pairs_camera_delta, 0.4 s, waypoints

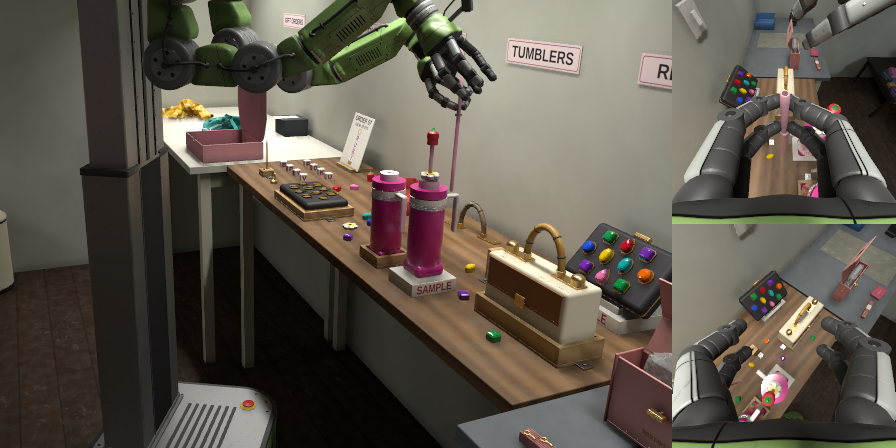R 263 -261 1281, 61 79 -5, -43 28 -86, 82, tips 19 -49 147, 18 49 147, -18 49 147, -18 -49 147. L 263 -265 1441, 34 73 -59, -91 11 -39, 0, tips 18 5 146, 18 -8 146, -18 -9 147, -18 11 147. Base. Camera 593, 3 -95 -32

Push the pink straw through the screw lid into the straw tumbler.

R: position x=+0 y=+0 z=+0 rotation rx=+0.0 ry=+0.0 rz=-0.1 thumb thumb_x=+0 thumb_y=-1 thumb_z=+0 index index_x=+0 index_y=+0 index_z=+0 middle middle_x=+0 middle_y=+1 middle_z=+0 ring ring_x=+0 ring_y=-1 ring_z=+0 | L: position x=-83 y=-52 z=+18 rotation rx=-0.7 ry=+16.5 rz=+5.8 thumb thumb_x=+0 thumb_y=-3 thumb_z=-1 index index_x=+0 index_y=+4 index_z=-2 middle middle_x=+0 middle_y=+7 middle_z=-3 ring ring_x=+0 ring_y=-7 ring_z=-3 | base forward=+0 left=+0 turn_left=+0.0
